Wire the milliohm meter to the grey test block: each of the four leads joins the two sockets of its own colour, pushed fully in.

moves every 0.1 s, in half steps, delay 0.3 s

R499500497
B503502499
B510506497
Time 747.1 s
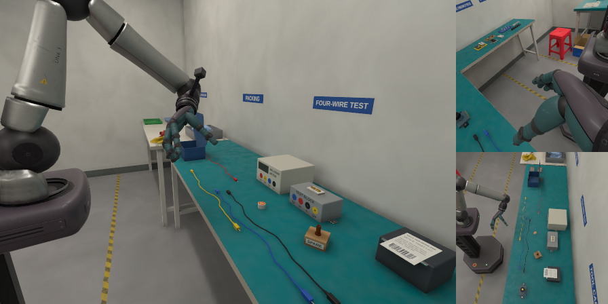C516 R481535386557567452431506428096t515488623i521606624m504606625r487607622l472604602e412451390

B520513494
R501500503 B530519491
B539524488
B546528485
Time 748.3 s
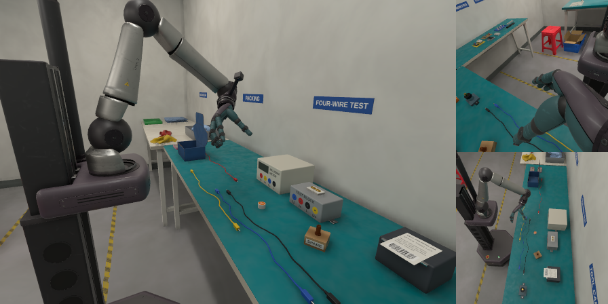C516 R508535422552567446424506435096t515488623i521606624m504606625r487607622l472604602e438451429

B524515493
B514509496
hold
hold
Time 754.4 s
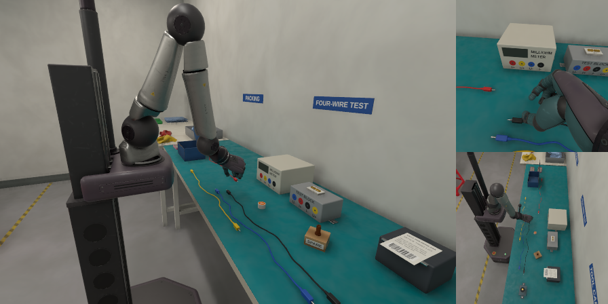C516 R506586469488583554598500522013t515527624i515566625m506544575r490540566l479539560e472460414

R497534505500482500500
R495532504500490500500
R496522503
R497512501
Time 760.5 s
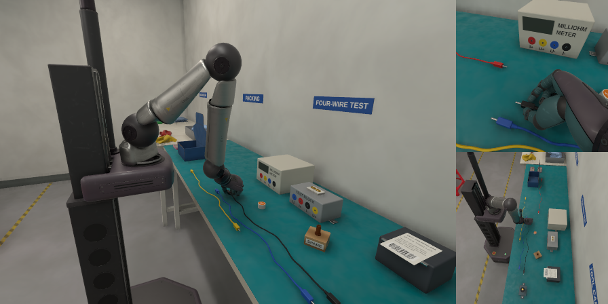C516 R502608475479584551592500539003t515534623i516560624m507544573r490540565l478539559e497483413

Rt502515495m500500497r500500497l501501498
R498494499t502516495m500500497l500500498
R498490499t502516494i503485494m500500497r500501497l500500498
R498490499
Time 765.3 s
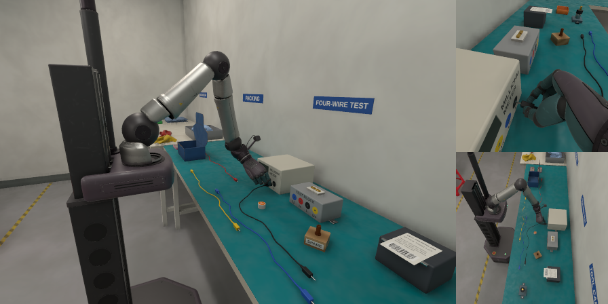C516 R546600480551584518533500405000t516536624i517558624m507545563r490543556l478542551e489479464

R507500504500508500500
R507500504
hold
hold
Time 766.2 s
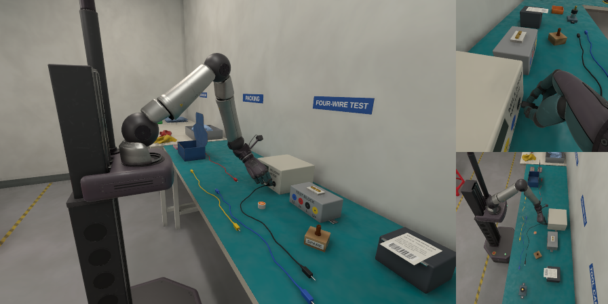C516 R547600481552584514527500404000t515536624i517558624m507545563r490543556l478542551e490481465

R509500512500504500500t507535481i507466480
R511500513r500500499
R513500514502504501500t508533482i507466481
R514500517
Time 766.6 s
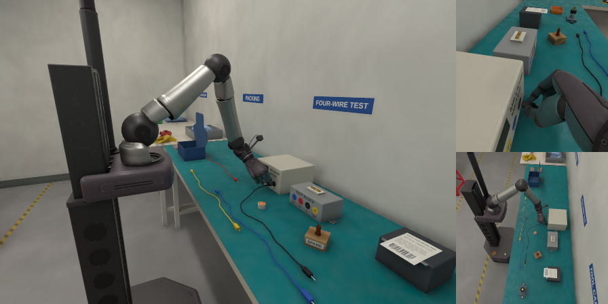C516 R548600482552584514526499404000t514538623i516558624m507545563r490543557l478542551e490481465

R514502517503502499500
R511504517503502499500t505528484
R514504521501502498500
R514506521503502499500
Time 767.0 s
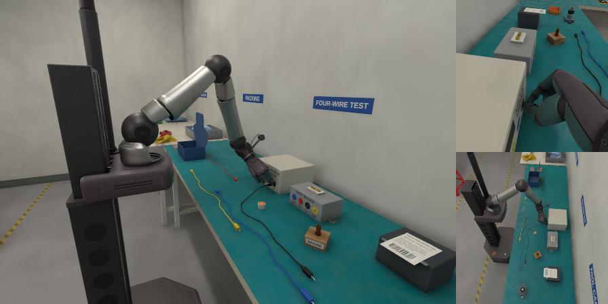C516 R549600482552584512523499403000t514543621i516557624m507545563r490543556l478542551e491482466

R512506520
hold
hold
Ri507466480
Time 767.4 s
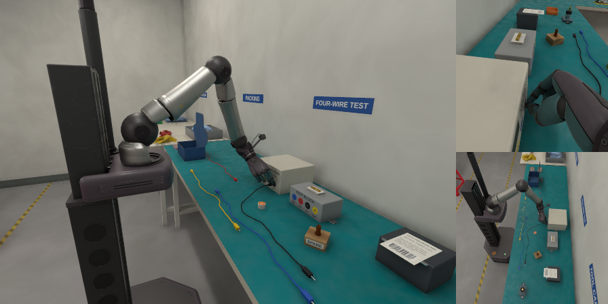C516 R550599483553584510521499402000t510545620i516557624m507545563r490543556l478542551e491483466

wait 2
R503508515t509522489i506469483m500500501r500500501
R500508513t507508497i503483493m500500502r500498503l501498503
R496508512t506490503i500500499m500500506r500498505l501498506
R492508507502496501500t505484504i498507501m500499507r500498508l501498507
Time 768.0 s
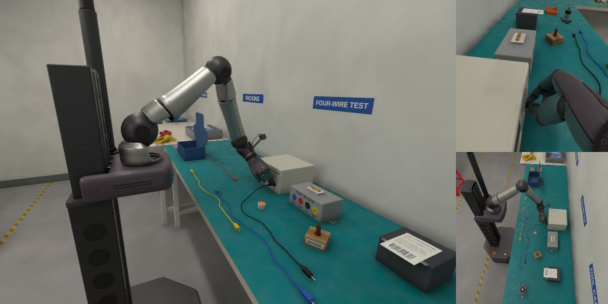C516 R550599483553584510520499402000t509546620i516557625m507545563r490543556l478542551e491483466

R479512489502488501500t504481505i498507501
R464516469503480499500t501487503i498505501r500500504l500499503
R456512463503482499500m499500502r500500502
R459504471t499500500i499499500m499500502
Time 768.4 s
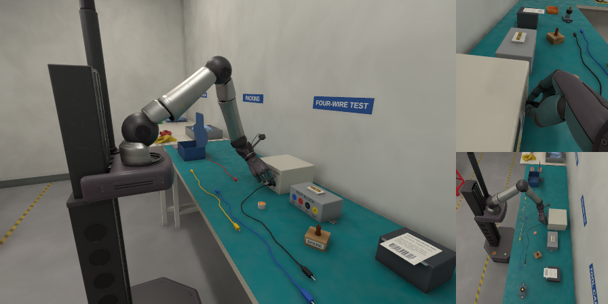C516 R550600484553584511522499402002t514537623i516564625m507544569r490540563l479540557e491483466

R473498483r500500501
Ri500498499m500500502
Rm500500502
hold
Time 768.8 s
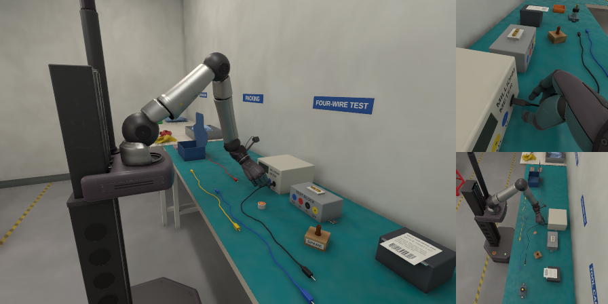C516 R543602480552584517530500405012t515528625i515566626m506544572r490540565l478539559e489480465

Ri500499500
Rm500500501
hold
R497496496
R493484487
R486468475
R482456449500502500500
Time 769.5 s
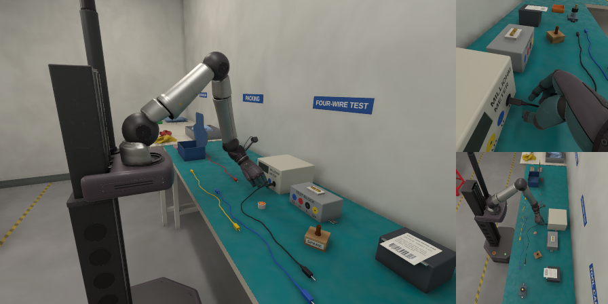C516 R542602479552584517530500405010t515529625i515564625m506543574r490540566l478539559e489480465

R482452424500508500500
R487454398500524500500
R491460377501538498500
R496468364501552498500
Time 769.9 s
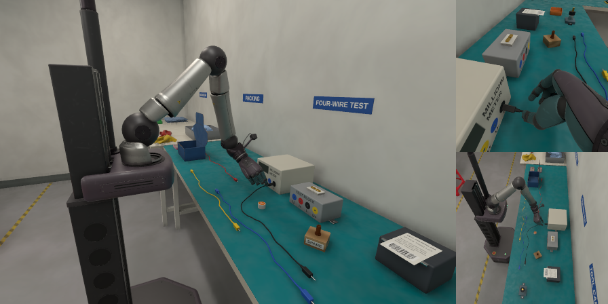C516 R540597474552584516530500405010t515529625i515564625m506543574r490540566l478539559e486475462

R502474358501560498500
R505480355499566497500
R508486359499568497500
R510492363499570497500
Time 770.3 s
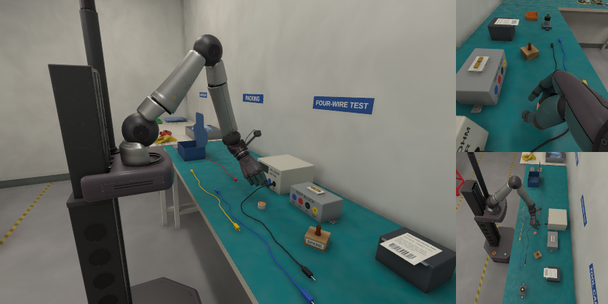C516 R539590453555583505508501400010t515529625i515564625m506543574r490540566l478539559e483468454

R511496365499570497500
R513500366498570499500
R514502364498570499500
R517506364498568499500
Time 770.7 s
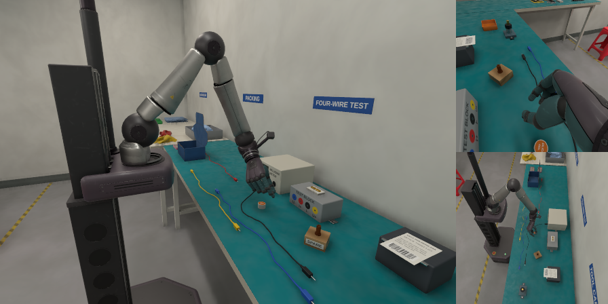C516 R541588428554582482468501405010t515529625i515564625m506543574r490540566l478539559e485468446

R519512360498568499500
R520518358498564499500
R519524363498560499500
R519530376498550499500
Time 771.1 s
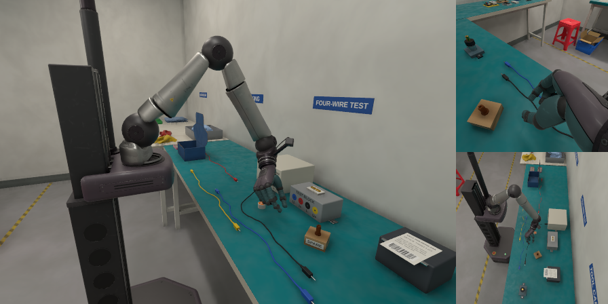C516 R543588404542582461433500426010t515529625i515564625m506543574r490540566l478539559e491473438

R516534395498540499500
R512538423498526499500
R508536447499514497500
R504526472499506497500
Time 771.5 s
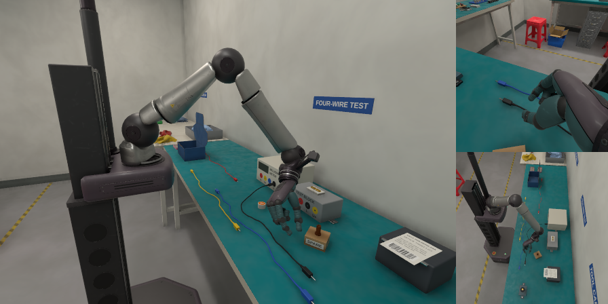C516 R546593381527581449412500453010t515529625i515564625m506543574r490540566l478539559e500483426

hold
hold
R498500499
hold
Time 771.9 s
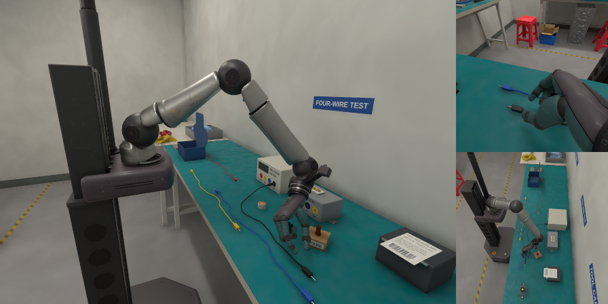C516 R548598372523581446408500462010t515529625i515564625m506543574r490540566l478539559e504492420

hold
R501506489
R505514478
R507524470
R508530468499498502500
R504532475
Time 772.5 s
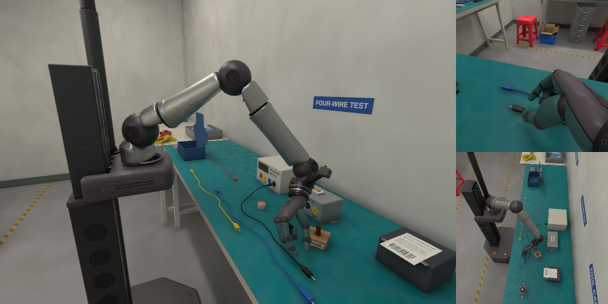C516 R548599372523581446408500461010t515529625i515564625m506543574r490540566l478539559e504492420

R502532483
R500526491
R500520496
hold
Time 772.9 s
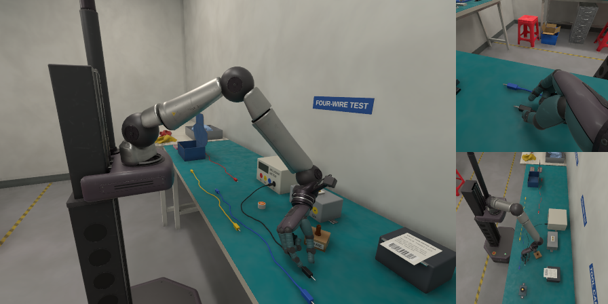C516 R549604366523581446408499461010t515529625i515564625m506543574r490540566l478539559e506497418

hold
hold
Rt500506499i500496500
hold
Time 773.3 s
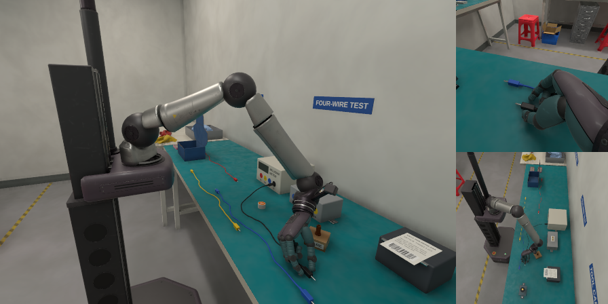C516 R550608365522581446408499461010t515529625i515564625m506543574r490540566l478539559e508501417

Rt500506500i501495500
Rt500504500i501495500
Rt500503500i501495500
Rt500501500i500499500
Rt501508497i501493497m500500499r500500499
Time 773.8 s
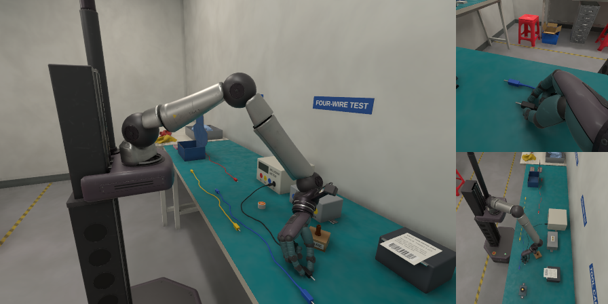C516 R550608365523581446408499461003t515534624i515561625m506544574r490540566l478539559e508501417

Rt501516494i502486494m500500497r500500497l501500497
Rt502520492i503481492
Rt501513496i502488496m500500497r500500497
R497496501t501507498i501493498m500500497r500500497l501501497
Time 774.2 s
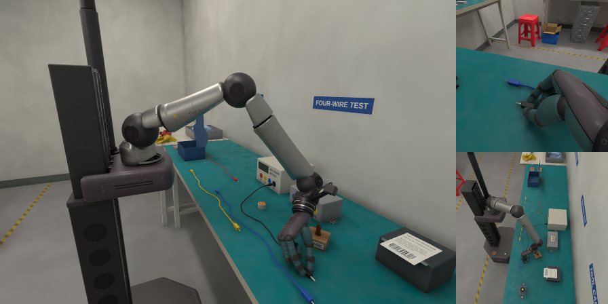C516 R549608365523581446408499461002t515535625i516559626m506544574r490540566l478539559e508501417

R497490501m500500497
R497488501m500500497r500500497
Rm500500497r500501497l500500498
hold
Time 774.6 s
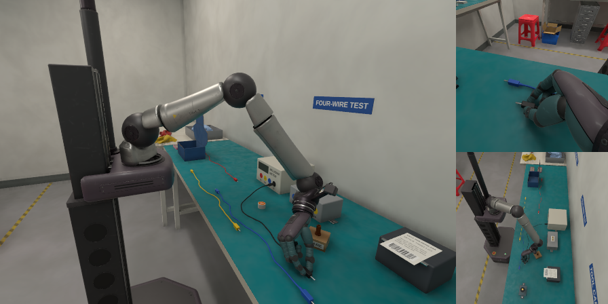C516 R549608365523581446408499461000t515536624i516558625m506544571r490540562l479539556e508501417

Rm500500497r500501497l500500498
hold
hold
R496484507m500500497r499501499l500501499
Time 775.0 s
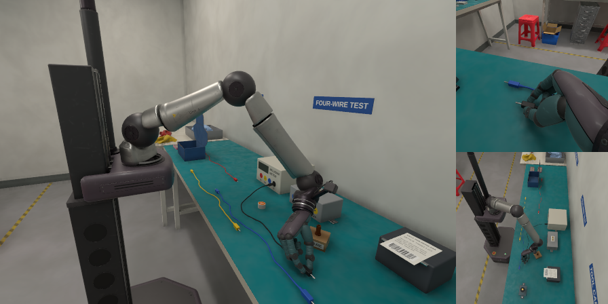C516 R549607365523581446408499461000t515536624i516558625m506544567r490541558l479540553e507500417

R494468515501498498500
R491452529501486498500
R487444541500472500500m500501499r500502499l500501499
R487442554500456500500
R485444565500446500500
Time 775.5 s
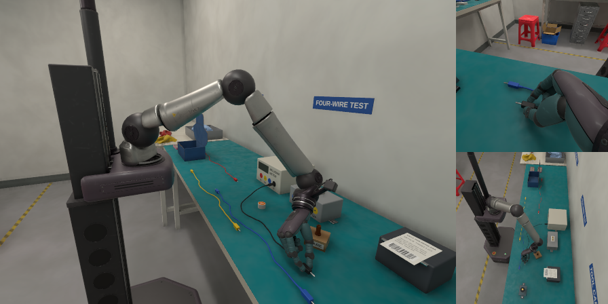C516 R549605366523581446408499460000t515536624i516558625m506544563r490542557l478541551e507498417

R489450571500440500500t501509497i502490496
R490458577500436500500t501507498i501492497
R494468579500434500500t501509497i501490496
R497476578500432500500t501508498i501493498
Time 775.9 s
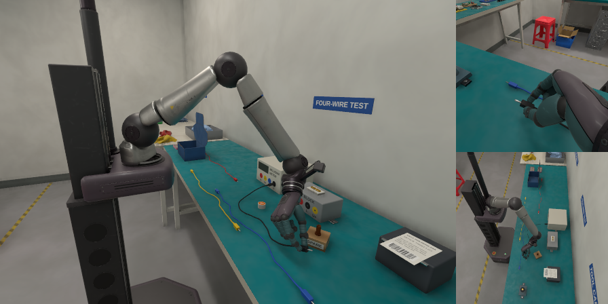C516 R548595375534581452419500441001t515536624i516558625m507545562r490543556l478542550e500485423

R499484577500432500500t501509497i501492497
R504490577500432500500
R506496578500432500500t501508498i501492498
R509502580500432500500
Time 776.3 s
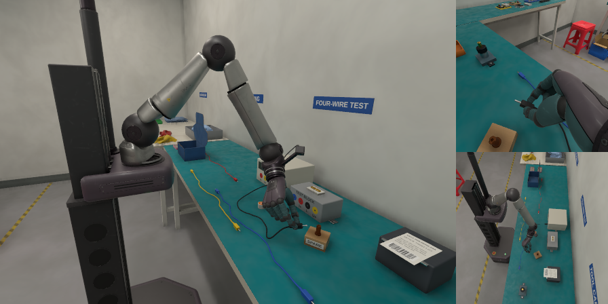C516 R548589388550581469447500415001t515536624i516558625m507545562r490543556l478542550e492473431

R514508580500432500500
R519514583502432501500
R526522587503434499500t502509497i502491497
R534530589503438499500t502511496i502489496
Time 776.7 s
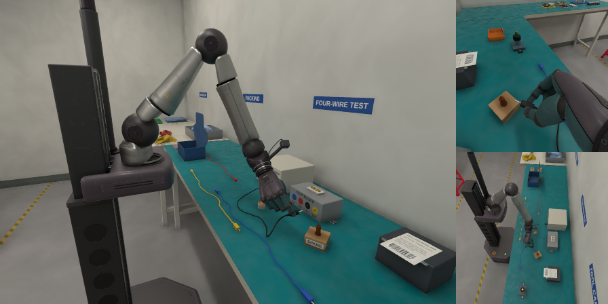C516 R549588402558581490485499401001t515536624i516558625m507545562r490543556l478542550e487468436

R540540581501454498500t502513496i502487495
R546544570500474500500t502514495i502485494
R544542553500488500500t503516494i503484493
R537536536t502511496i502490496
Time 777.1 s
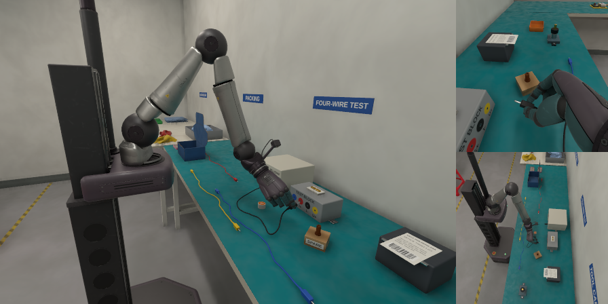C516 R554592418557581514523500403001t515536624i516558625m507545562r490543556l478542550e487469436

R524522520t502508498i501493498
hold
Rt502507498
Ri501492497
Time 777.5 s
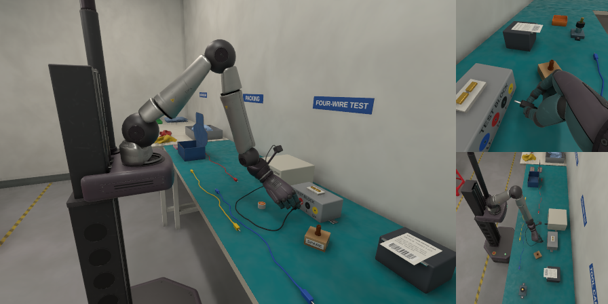C516 R561599429555581520535500406000t515536624i517558625m507545562r490543556l478542550e494476439

hold
hold
R486496492498500504500
R474492486496498512500
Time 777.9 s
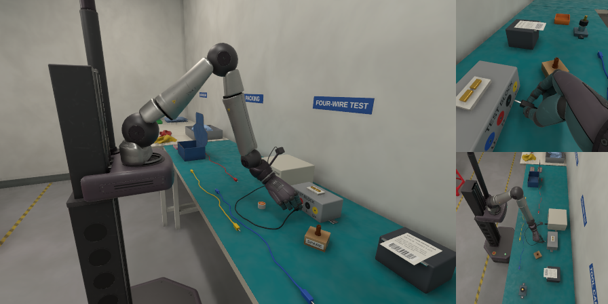C516 R563601430555581521535500406001t515536624i516558625m507545562r490543556l478542550e495477439

R455494478491494520500
R444502472489492528500
R440520472489492528500
R446534473490496522500
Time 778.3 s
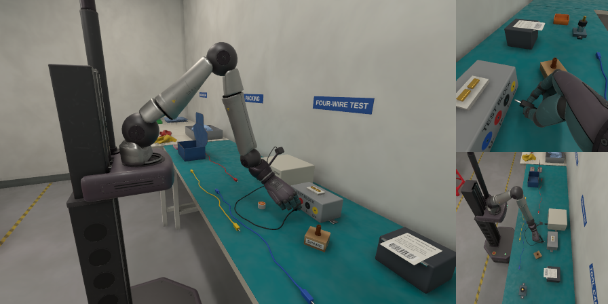C516 R561600429553582520535500406001t516536624i516558625m507545562r490543556l478542550e494476440

R460542481495498513500
R477538488t501506498i501494498
R489524494t500502499i500498499
Rt500499500i500501500
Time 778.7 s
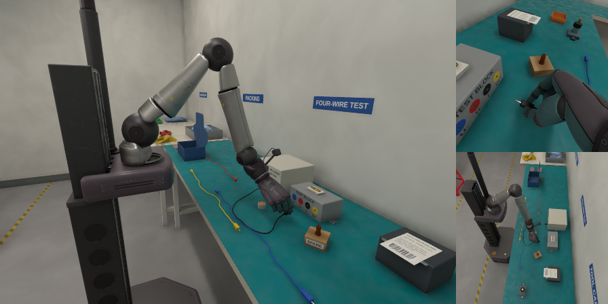C516 R551603424539590517539500408001t516536624i516558625m507545562r490543556l478542550e492474440

Rt500497500i500503500
Rt500496500i500504500
hold
R500500500
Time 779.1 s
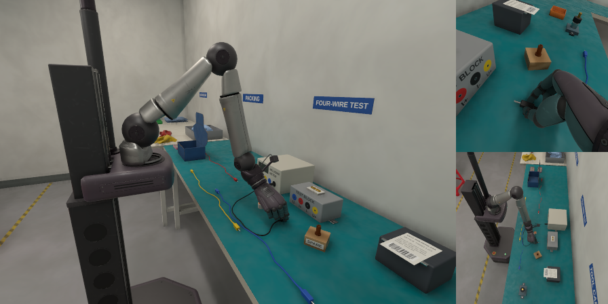C516 R549608423537592516539500408003t516535624i516559625m507545562r490543556l478542550e495477440

Rt499497500
hold
Rt499497501
hold
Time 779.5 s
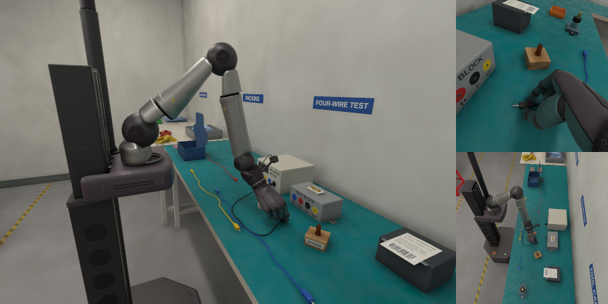C516 R549608423537592516539500408007t516532624i516563625m507545562r490543556l478542550e495477440

hold
R496482495t500497501
R493466492500498500500
R491460486500490496500m500500501r500499501l500500501
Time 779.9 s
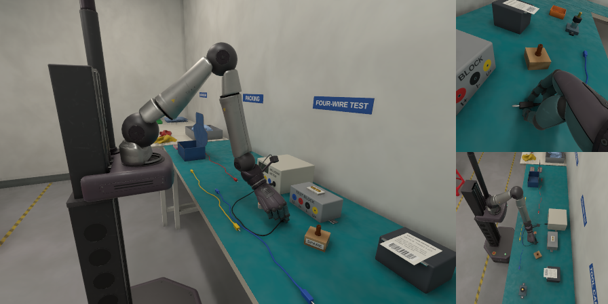C516 R549608423537592516539500408008t516532624i516563625m507545562r490543556l478542550e495477440

R490468485503480490500i499501500m500499505r500498504l501497503
R491478484507472488500m500499504r500499503l500499504
R491484484510466485500t499500499m500499507r500498506l501498506
R491486484511462483500m500500503r500499504
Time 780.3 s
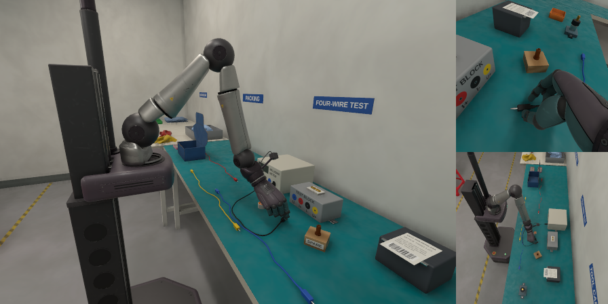C516 R548604422537591517541500409010t516529625i516563625m507545562r490543556l478542551e492474439

R490488485513462484500r500500504l501499504
R489488487512464486500m500500502r500500503
R489490487511468488500l500500502
R491492488509474491500r500500502
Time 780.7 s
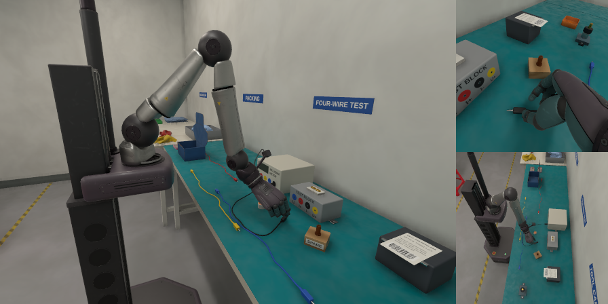C516 R547601419540587527557500418010t515529624i515564625m507544569r490541562l479539556e490472424

R492492489507480492500m500500502r500500502
R495494493505488496500m500500502r500499501
hold
R498498499501498498500m499500502
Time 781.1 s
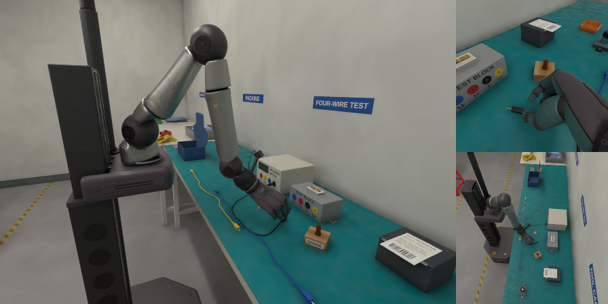C516 R545599418539583540571500430010t515529624i515564625m507544571r490541565l478539559e487473408

Rm499500502
hold
hold
R504506509500498500500
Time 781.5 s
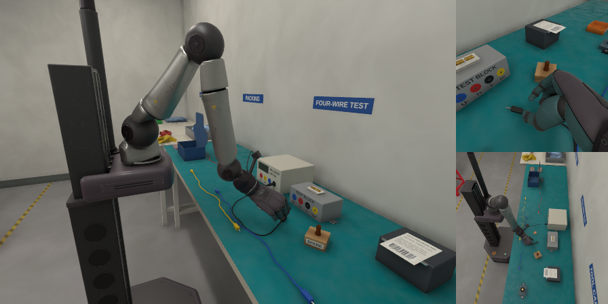C516 R545598417539581544575500434010t515529624i515564625m507543573r490540566l478539559e485473404

R513516518500496500500
R518526526
R518532526500496500500
R515532519
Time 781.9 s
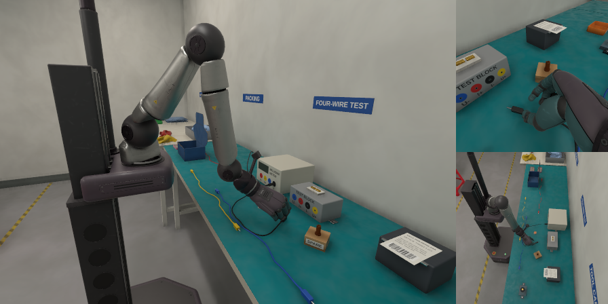C516 R545599418539581544575500434010t515529624i515564625m506543574r490540566l478539559e485473404

R510532515
R505526507
R503520504
R499512502
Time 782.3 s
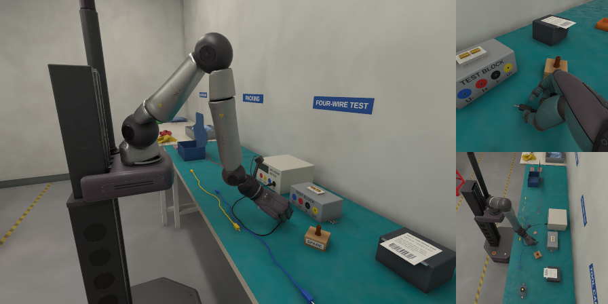C516 R549604422538581545577500436010t515529624i515564625m506543574r490540566l478539559e490478405

hold
hold
R498500499t500504501i500497501
hold
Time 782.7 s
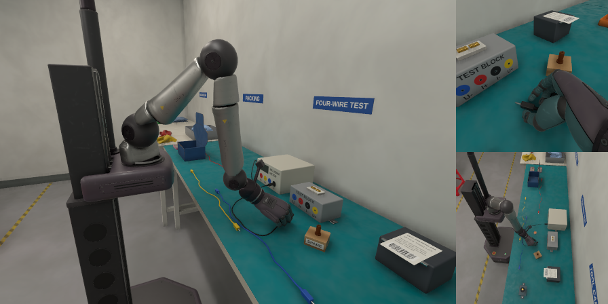C516 R549608422538581545577500436010t515529624i515564625m506543574r490540566l478539559e494482405

Rt500504500i500496500
Rt500506500i501493500
Rt500506500i501493500
Ri501494500
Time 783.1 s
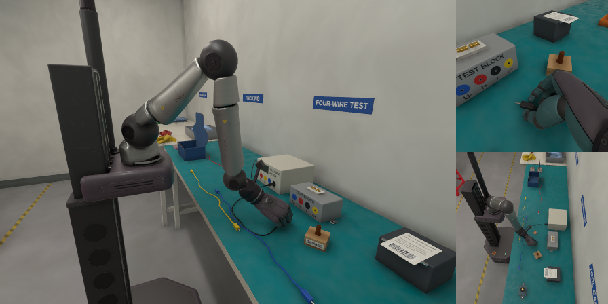C516 R549608422538581545577500436007t515531625i515562626m506543574r490540566l478539559e494482405

Rt500505498i501495498
Rt501512495i502488495m500500498r500501498l501500499
Rt501519492i503482492m501500497r500500497l501500497
Rt501513496i502488496
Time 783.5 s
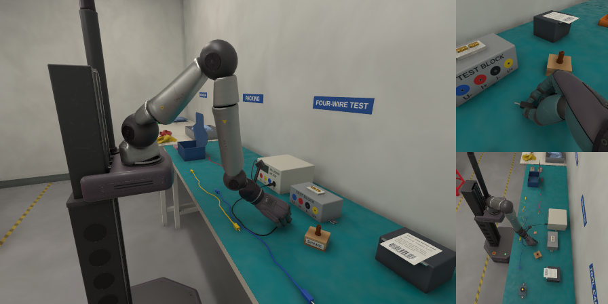C516 R549608422538581545577500436002t515534626i516558627m506543574r490540566l478539559e494482405

Rt500510497i501491497m500500497r500500497
R497492501t501510497m500500497r500500497l501501497
R497488501m500500497
R497488501m500500497r500500497
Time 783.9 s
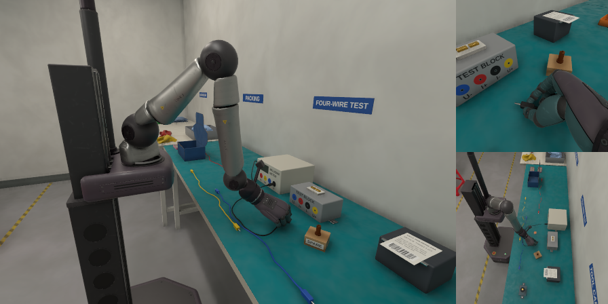C516 R549608422538581545577500436000t515535624i516557626m507543571r490540563l479539557e494482405

Rm500500497r500500497l500500498
hold
Rm500500497r500501498l500500498
hold
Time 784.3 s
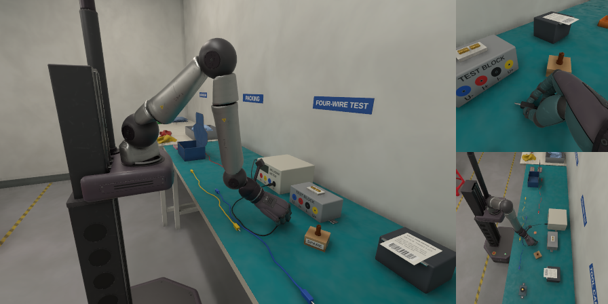C516 R549607422538581545577500436001t515535624i516557626m507544568r490540560l479540554e493481405

hold
R500488500500506500500m500501498r499501499l500501499
R504476502500512500500
R510468507500524500500
R516470513500536500500r500501499l500501500
